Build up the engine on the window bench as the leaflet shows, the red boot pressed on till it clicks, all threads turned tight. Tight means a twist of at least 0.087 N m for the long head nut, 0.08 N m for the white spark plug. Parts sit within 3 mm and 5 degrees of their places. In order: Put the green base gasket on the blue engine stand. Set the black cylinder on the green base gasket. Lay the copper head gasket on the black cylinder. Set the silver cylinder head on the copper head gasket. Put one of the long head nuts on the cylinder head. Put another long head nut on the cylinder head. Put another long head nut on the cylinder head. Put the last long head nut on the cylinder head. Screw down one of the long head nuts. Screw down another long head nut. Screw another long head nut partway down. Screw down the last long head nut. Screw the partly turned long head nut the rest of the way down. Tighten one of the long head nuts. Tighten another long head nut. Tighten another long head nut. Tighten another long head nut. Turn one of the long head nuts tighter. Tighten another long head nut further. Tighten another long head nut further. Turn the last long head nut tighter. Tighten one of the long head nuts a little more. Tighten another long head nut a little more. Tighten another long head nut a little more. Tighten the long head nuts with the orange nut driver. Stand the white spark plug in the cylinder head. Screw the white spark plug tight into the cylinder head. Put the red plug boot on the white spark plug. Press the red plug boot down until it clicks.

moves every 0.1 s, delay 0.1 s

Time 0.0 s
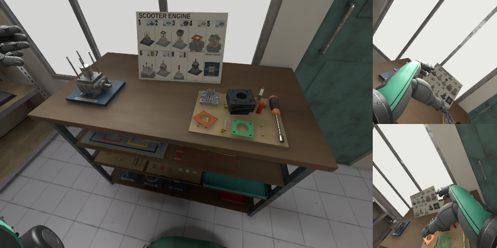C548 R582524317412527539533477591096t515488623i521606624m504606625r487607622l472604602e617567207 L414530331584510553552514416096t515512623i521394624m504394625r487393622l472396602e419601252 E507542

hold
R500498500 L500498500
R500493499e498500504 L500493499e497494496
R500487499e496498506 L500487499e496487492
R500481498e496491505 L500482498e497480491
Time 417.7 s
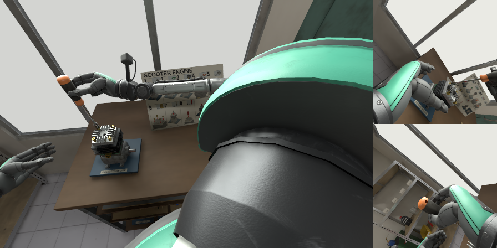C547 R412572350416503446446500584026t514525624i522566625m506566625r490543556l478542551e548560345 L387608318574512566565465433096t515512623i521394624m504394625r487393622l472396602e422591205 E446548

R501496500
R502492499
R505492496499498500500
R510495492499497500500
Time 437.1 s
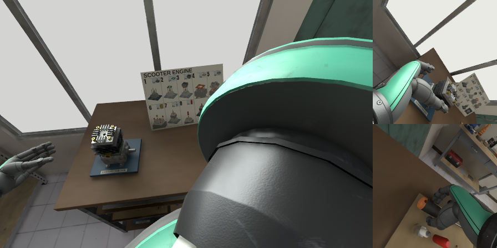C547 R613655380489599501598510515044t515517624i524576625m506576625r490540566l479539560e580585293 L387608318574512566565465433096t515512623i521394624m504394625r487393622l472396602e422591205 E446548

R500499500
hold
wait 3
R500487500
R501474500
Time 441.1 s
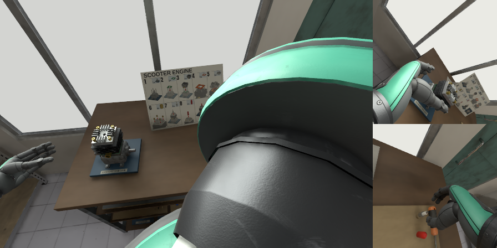C547 R598633383500600500537500593042t515518624i524575625m506575625r490540566l479539560e585581276 L387608318574512566565465433096t515512623i521394624m504394625r487393622l472396602e422591205 E446548

Rt500504500i500496500m500496500
Rt500504500i500497500
Rt500502500
Rt500512497i499494498m500494498r500500498l500500498
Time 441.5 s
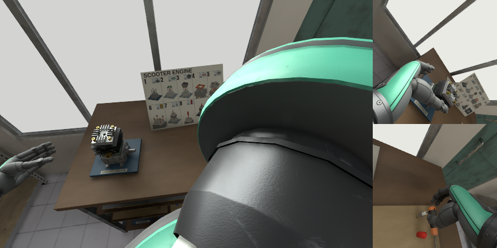C547 R598633383500600500537500593031t516523624i524569625m506569625r490540566l479539560e585581276 L387608318574512566565465433096t515512623i521394624m504394625r487393622l472396602e422591205 E446548

Rt500502500i500499500m500498500r500500501l501500500
R499504498t501512497i500494499m500494498r500500498l501500499
R499512496t499495501i501503501m500503501r500500501l500500501
R499517496
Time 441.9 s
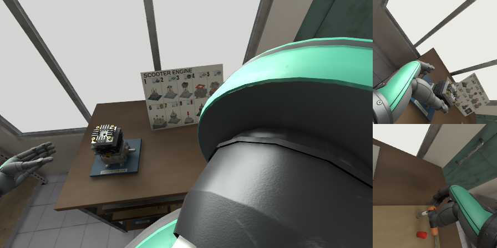C547 R597634383500600500537500593020t516530623i523566625m506565624r490540565l479539559e585581275 L387608318574512566565465433096t515512623i521394624m504394625r487393622l472396602e422591205 E446548

R500518497l500500501
R500516499
R500515499
R499510500
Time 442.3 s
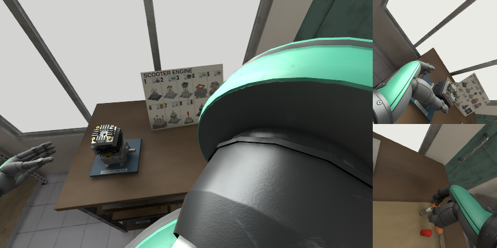C547 R597641382500600500537500593027t515526624i524568625m506568625r490540566l479539560e583583275 L387608318574512566565465433096t515512623i521394624m504394625r487393622l472396602e422591205 E446548

hold
R500500500
hold
hold
Rt500504500i500495500m500495500
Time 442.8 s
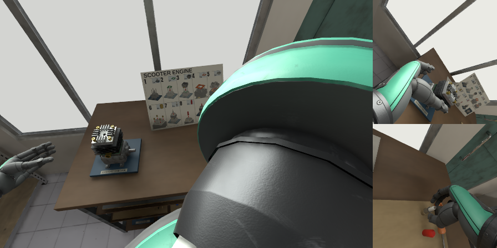C547 R597644382500600500537500593028t515526624i524568625m506568625r490540566l479539560e582584275 L387608318574512566565465433096t515512623i521394624m504394625r487393622l472396602e422591205 E446548

hold
Ri500495500m500495500
Rt500503500i500495500m500495500
Rt500503500i500495500m500495500
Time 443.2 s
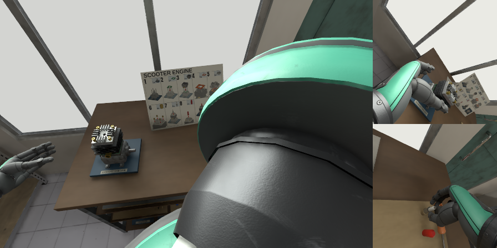C547 R597644382500600500537500593019t515529624i524563625m506563625r490540566l479539560e582584275 L387608318574512566565465433096t515512623i521394624m504394625r487393622l472396602e422591205 E446548

Ri500495500m500495500
Rt500503500i500495500m500495500
Rt500503500i500495500m500495500
Rt500503500i500495500m500495500
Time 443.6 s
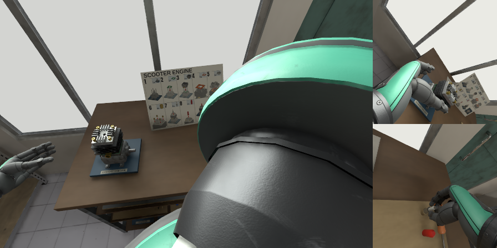C547 R597644382500600500537500593010t515532624i524557626m506557625r490540566l479539560e582584275 L387608318574512566565465433096t515512623i521394624m504394625r487393622l472396602e422591205 E446548

Rt500503501i500494500m500495500
Rt500504501m500496500
Rt500503499i499498499m500498499
Rt501511495i498495497m500496497r500500498l500500498
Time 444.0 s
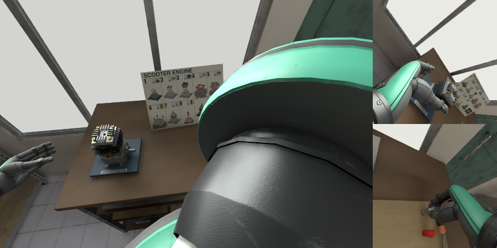C547 R597644382500600500537500593003t515534625i525553626m506552626r490540566l479539560e582584275 L387608318574512566565465433096t515512623i521394624m504394625r487393622l472396602e422591205 E446548

Rt502519492i497492496m499493495r500500497l501500497
Rt503520492i497490496m499492495
Ri497489496m499492496r500500497l501501497
Ri497487495r500500497
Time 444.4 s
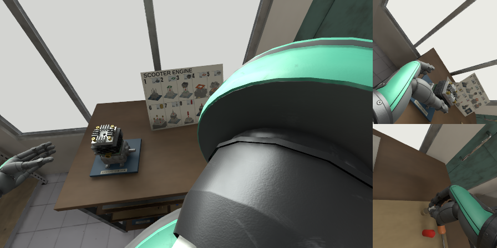C547 R597644382500600500537500593000t515539623i524554626m506549623r490540563l479539557e582584275 L387608318574512566565465433096t515512623i521394624m504394625r487393622l472396602e422591205 E446548

Ri496485494m500497499l500500498
Rt503514495i496486494m500500501r500500497l500500498
R500497499t502511497i497488496m500502502l500500498
R500491499i497488495r500501497l500501498
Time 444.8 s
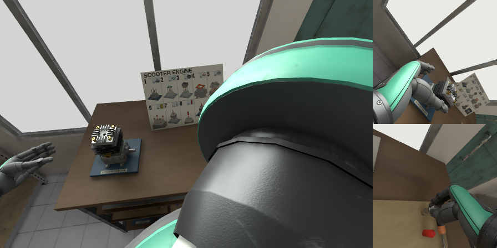C547 R597644382500600500537500593000t514539623i524554626m506547623r490540560l479540554e582584275 L387608318574512566565465433096t515512623i521394624m504394625r487393622l472396602e422591205 E446548

R500485500l500501498
R500481500t503513496i497490496m500496498r500501498
R500479500
R500481500r500501499l500501499
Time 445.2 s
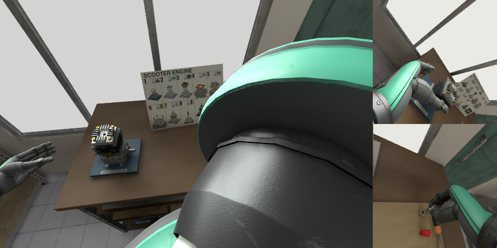C547 R597638382500600500538500593000t513539623i525553626m506547623r490541557l478541552e584583274 L387608318574512566565465433096t515512623i521394624m504394625r487393622l472396602e422591205 E446548

R500486500
R500493500
Rm500496498r499501499
hold
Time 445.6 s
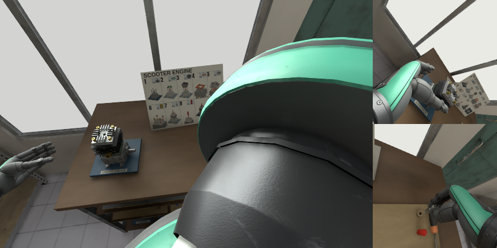C547 R597633382500600500537500593000t514539624i526553626m506547623r490542557l478542551e585581274 L387608318574512566565465433096t515512623i521394624m504394625r487393622l472396602e422591205 E446548

hold
R490497496502497499500
R478493491504493498500
R467489485506488497500
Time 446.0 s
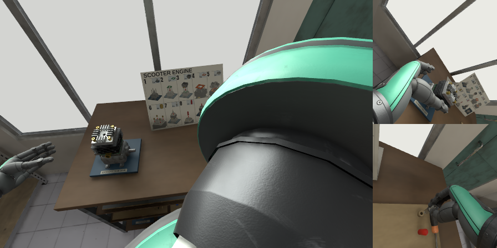C547 R594632381501600502535498594000t514539624i526553626m506547623r490542556l478542551e585581273 L386608318574512566565465433096t515512623i521394624m504394625r487393622l472396602e421591205 E446548

R460487482507485496500e497496469
R455486481508484495500t502514495i496489496m499495498e496494468
R453487480508483496500t503516494i495488496
R453486481508483496500t503518492i495487495m499493496
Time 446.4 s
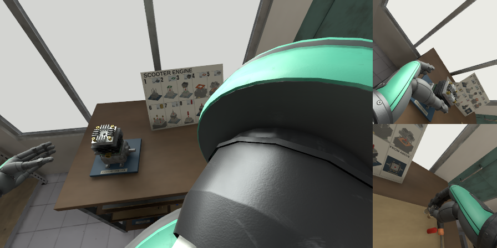C547 R577626374505599514513486598000t514539624i526553626m506547624r490542556l478542551e583580261 L387608318574512566565465433096t515512623i521394624m504394625r487393622l472396602e422591205 E446548

R453487482509483496500t503519492i495486495
R453488484509483496500m499493496
R452488487508483496500e501490486
R450489490505483497500e509488498
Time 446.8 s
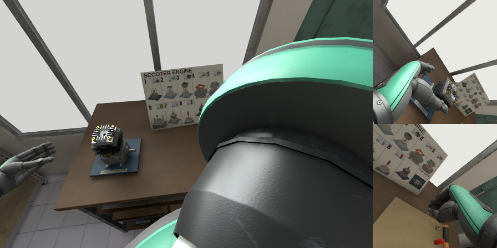C547 R557621366506596528487473595000t514542623i524551626m504545623r490542556l478542551e579578249 L387608318574512566565465433096t515512623i521394624m504394625r487393622l472396602e422591205 E446548

R448490492502482499500m502496497e512491508
R447490496499482500500i497491496
R447491499498482501500
R448491502497482501500
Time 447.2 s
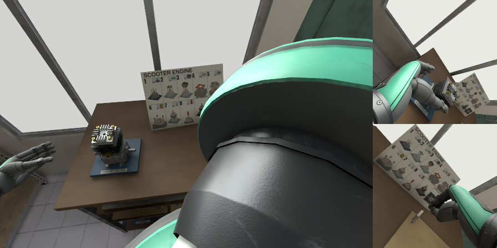C547 R534616363500595531462471588000t516545622i524550626m506545623r490542556l478542551e583575251 L387608318574512566565465433096t515512623i521394624m504394625r487393622l472396602e422591205 E446548

R467494502498489500500
R489498501499496500500
hold
Rt500513495m498496498r500501499
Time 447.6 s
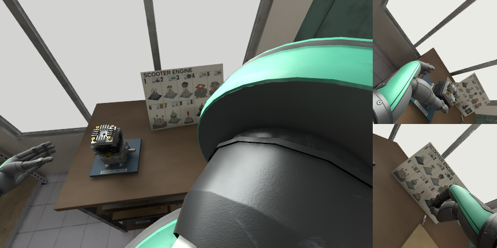C547 R522614363496596529450473582000t517545622i523551626m507545623r490543556l478542551e587575261 L387608318574512566565465433096t515512623i521394624m504394625r487393622l472396602e422591205 E446548

R501500500500501500500t500509496i498493497m498498499l500500499
R501502502499505500500t499499499i500501499m500506501r500499502l500500501
R502505505498509501500t499485501i502514501m500519503r500498506l501499503
R504508507498513501500t499477502i503519501m500525503r500496507l501498508
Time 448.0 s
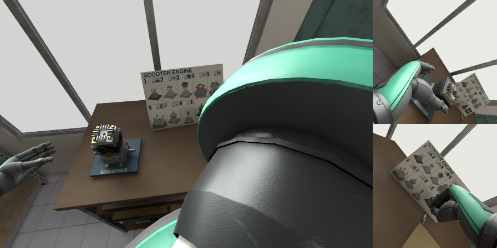C547 R523615364497596528454474585000t516545621i524552626m505548623r490542557l478542551e586577262 L386608318574512566565465433096t515512623i521394624m504394625r487393622l472396602e421591205 E446548

R506509508498516501500t498478503i502518501r500499508l501498505
R506510509497518501500t499488501i500510499l500499502
R506511509497518501500m501503500l500500502e483518508
R506511510497518501500t500499500i499500499e494509515
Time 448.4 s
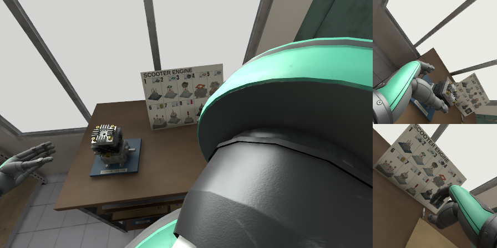C547 R525619368502597525477477594033t514523624i525571626m505571626r490540565l478539557e576587261 L387608318574512566565465433096t515512623i521394624m504394625r487393622l472396602e422591205 E446548

R506510510497519501500i499500500m501499499r500500501e499506520
R506510510497519502500e500505522
R506510510497519502500t501501501i499499500e496507522
R506510510497518501500l501499501e490510520
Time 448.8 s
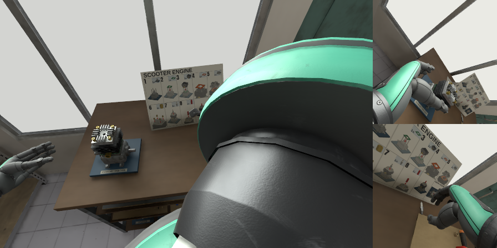C547 R528624372506598519505481598033t514522624i524571626m506570625r490540566l478540559e574590268 L387608318574512566565465433096t515512623i521394624m504394625r487393622l472396602e421591205 E446548

R506510510497518501500e484513517
R506510510497519501500e479515515
R506511510496519501500e477515515
R506511510496518502500e478513516
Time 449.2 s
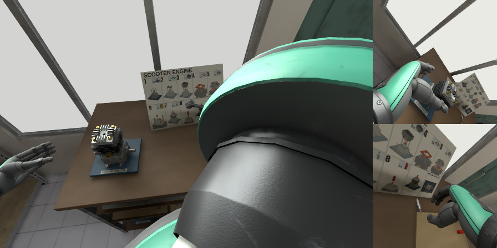C547 R531628376509599512532485594032t515523625i524570625m506570625r490540566l479539560e568596276 L387608318574512566565465433096t515512623i521394624m504394625r487393622l472396602e422591205 E446548

R507511510497518502500e479511516
R507510510497519501500
R506510509497519501500
R505511509497518501500
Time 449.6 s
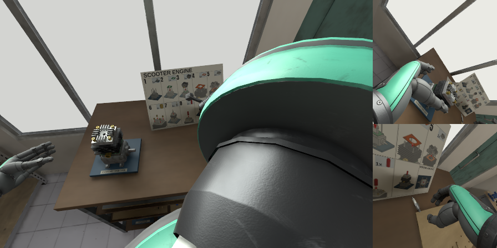C547 R534633380509599505557491581032t515523625i524570625m506570625r490540566l479539560e558601283 L387608318574512566565465433096t515512623i521394624m504394625r487393622l472396602e421591205 E446548

R504512510497518501500
R503513511497519501500
R502515512497519501500
R500517514497518501500
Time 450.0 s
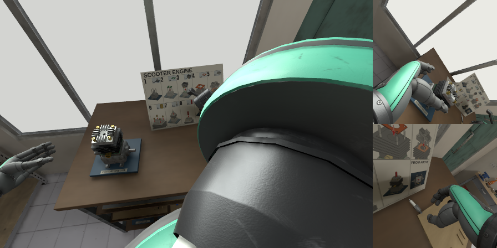C547 R535638385508600498578495562032t515523625i524570625m506570625r490540566l479539560e548604291 L387608318574512566565465433096t515512623i521394624m504394625r487393622l472396602e422591205 E446548

R497519515497517501500
R496518514497516502500
R496515512497514501500
R497511508498510501500
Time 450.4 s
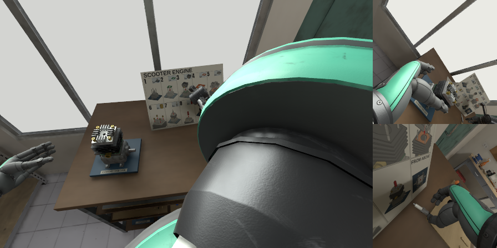C547 R534646391504600492591499541032t515523625i524570625m506570625r490540566l479539560e538603302 L387608318574512566565465433096t515512623i521394624m504394625r487393622l472396602e422591205 E446548

R498507504499506500500
R499503502500503500500
hold
hold
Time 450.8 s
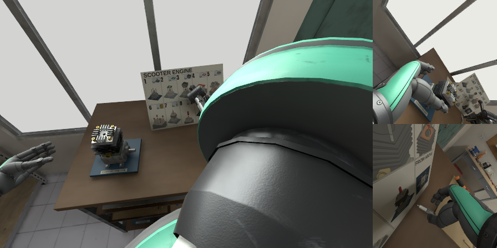C547 R533649393504599490594500533032t515523625i524570625m506570625r490540566l479539560e533602307 L387608318574512566565465433096t515512623i521394624m504394625r487393622l472396602e422591205 E446548

hold
R500501500
R501504500
R501505501
R500505501501500500500
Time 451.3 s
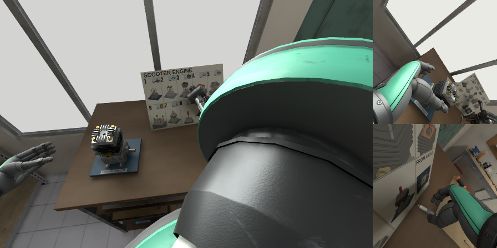C547 R534650393504599490594500533032t515523625i524570625m506570625r490540566l479539560e533602307 L387608318574512566565465433096t515512623i521394624m504394625r487393622l472396602e422591205 E446548

R500505502
R500505501
R500505502
R500505502501499501500
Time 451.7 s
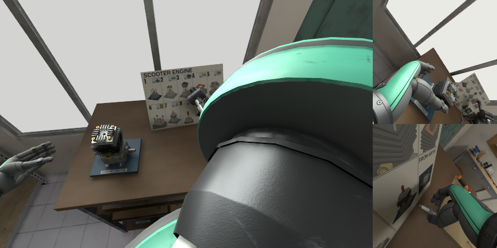C547 R534652393504600491594500533032t515523625i524570625m506570625r490540566l479539560e533602307 L387608318574512566565465433096t515512623i521394624m504394625r487393622l472396602e422591205 E446548

R500505501
R500505501
R500505501
R500504501
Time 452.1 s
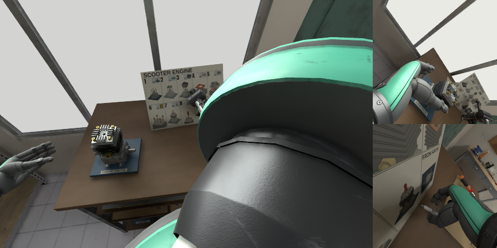C547 R534655394503600492594500534032t515523625i524570625m506570625r490540566l479539560e533602307 L387608318574512566565465433096t515512623i521394624m504394625r487393622l472396602e422591205 E446548

R500504500
R500504500
R500504500
R500504500
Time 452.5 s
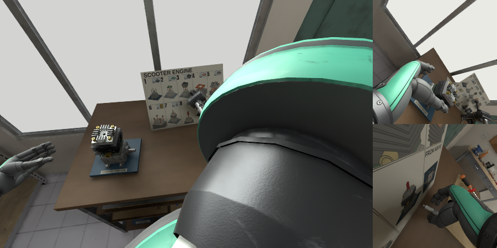C547 R534656394503600492594500534032t515523625i524570625m506570625r490540566l479539560e532602307 L387608318574512566565465433096t515512623i521394624m504394625r487393622l472396602e422591205 E446548

R500504500
R500504500
R500500500
hold
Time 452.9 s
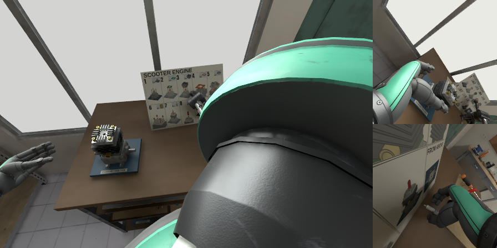C547 R534658395503600492594500534031t515523625i523570625m506570625r490540566l479539560e532602308 L387608318574512566565465433096t515512623i521394624m504394625r487393622l472396602e422591205 E446548

hold
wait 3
Rt500501500
Rt500506500i500495500m500496500
hold
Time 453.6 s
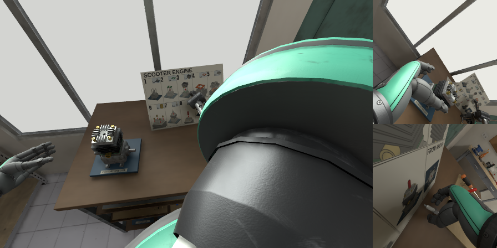C547 R534658394503600492594500534031t515524625i524570625m506570625r490540566l479539560e532602307 L387608318574512566565465433096t515512623i521394624m504394625r487393622l472396602e422591205 E446548

Rt500506500i500495500m500496500
Rt500505500i500495500m500496500
Rt500505500i500495500m500496500
Rt500505500i500494500m500496500
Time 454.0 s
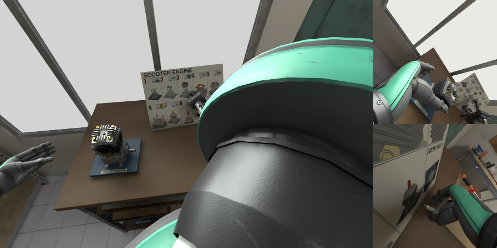C547 R534658394503600492594500534020t515530625i524565626m506565625r490540566l479539560e532602307 L387608318574512566565465433096t515512623i521394624m504394625r487393622l472396602e422591205 E446548

Rt500505500i500494500m500496500
Rt500505500i500494500m500496501
Rt500501499i500494499m500498500
Rt500502499i500498499
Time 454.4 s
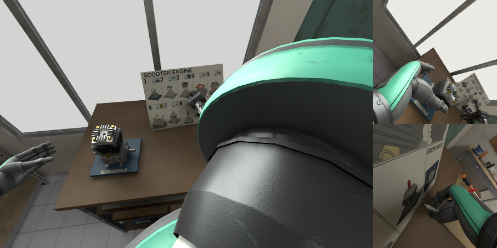C547 R534657394503600492594500534010t515535625i524558626m506561626r490540566l479539560e532602307 L387608318574512566565465433096t515512623i521394624m504394625r487393622l472396602e422591205 E446548

Rt501512496i499495498m500495497r500500498l500501499
Rt502522492i498492497m500491496r500500497l500500497
Rt503528488i497488495m499488494l501500497
Rt503526489r500500497l501500497
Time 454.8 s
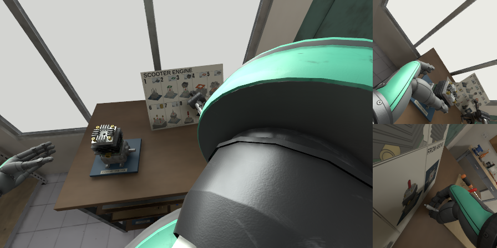C547 R534658394503600492594500534007t515536624i524557625m506560625r490540565l479539559e532602307 L387608318574512566565465433096t515512623i521394624m504394625r487393622l472396602e422591205 E446548

R500499500r500500497l501501497
R500495500
R500491500r500500497l500500498
R501489499l500500498
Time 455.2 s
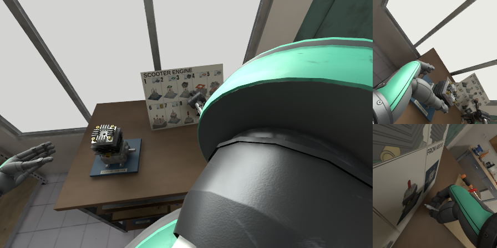C547 R534657394503600492594500534006t515537624i523557625m505560625r490540561l479540555e532602307 L387608318574512566565465433096t515512623i521394624m504394625r487393622l472396602e422591205 E446548

R501487497
R503485493r500501497l500501498
R504483490
R504485490
